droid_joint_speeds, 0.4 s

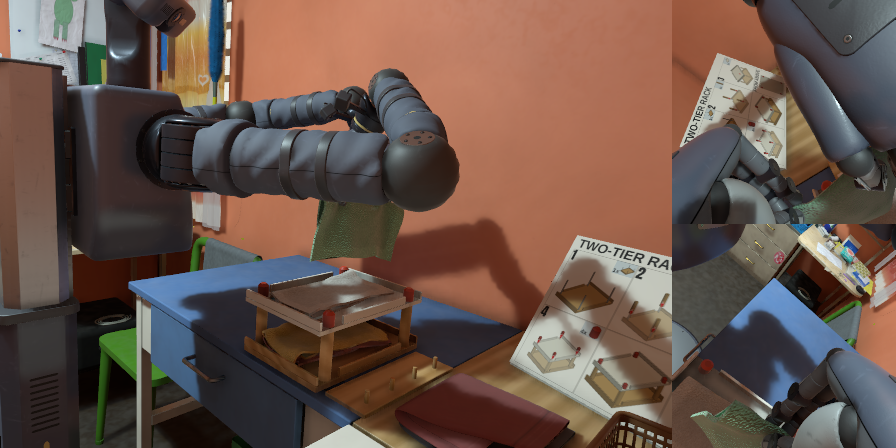R joints 89 71 -63 123 125 -85 -38, 351 -222 316, 1 -6 -100, -9 99 -6, 1, tips 16 30 124, 21 46 124, 4 46 125, -13 47 122, -28 49 110. L joints 101 -5 -84 70 105 -60 -11, 476 -231 315, 1 -4 -100, -9 100 -4, 0, tips 15 -32 124, 21 -48 125, 3 -45 124, -12 -47 121, -28 -49 109. Torso joints 672. Base. Camera -278 -888 432, 68 71 -18, 73 -68 7

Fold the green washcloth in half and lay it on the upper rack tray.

[0.00, -0.01, 0.00, -0.01, 0.00, 0.00, 0.00, 1.00, 0.000, 0.000, 0.000, 0.000, 0.000, 0.000, 0.000, 0.000, 0.000, 0.000, 0.000, 0.000, 0.000, 0.000, 0.000, 0.00, 0.00, 0.00, -0.01, 0.00, 0.00, 0.00, 1.00, 0.000, 0.000, 0.000, 0.000, 0.000, 0.000, 0.000, 0.000, 0.000, 0.000, 0.000, 0.000, 0.000, 0.000, 0.000, 0.000, -0.107, 0.002, -0.112]
